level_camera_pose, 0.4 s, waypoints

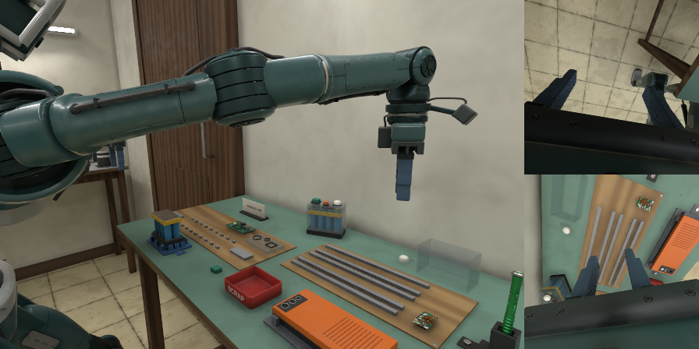R 247 151 541, 1 100 0, -35 1 -94, 38. L -557 195 1168, 0 100 0, 63 1 -77, 96. Base. Camera 347, -1 21 98, 100 3 0
R562538385501600500465501406038 L361549542500600500563501423096 B500500500

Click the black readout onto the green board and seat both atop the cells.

R562538385500600500465500406038 L361549542500600500563500422096 B509462501
